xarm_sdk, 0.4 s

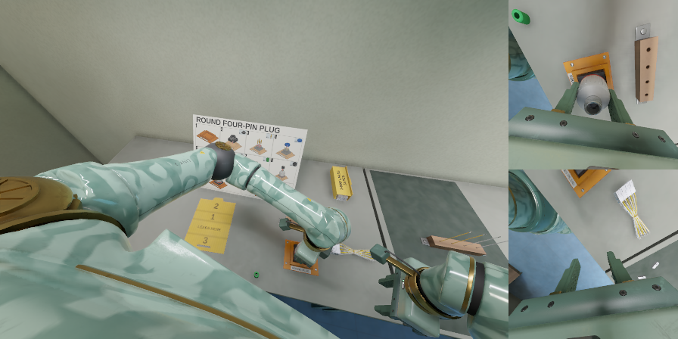R 280 -217 130, 0 1 -100, 100 -9 0, 50. L 314 -34 52, 0 1 -100, 99 -15 0, 51. Base. Head 28 50. Camera 116 36 621, 56 30 -77, 47 -88 0
right.set_servo_cartesian([280.3, -217.1, 130.4, 180.0, -0.3, 84.8])
right.set_gripper_position(388)
left.set_servo_cartesian([313.8, -34.5, 52.4, -179.9, -0.4, 81.1])
left.set_gripper_position(395)
base.move(0.0, 0.0, 0.0)
head.move(28.3, 50.4)

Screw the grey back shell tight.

right.set_servo_cartesian([280.3, -217.3, 130.4, 180.0, -0.3, 84.8])
left.set_servo_cartesian([313.3, -35.0, 52.0, -179.8, -0.4, 69.1])
left.set_gripper_position(319)
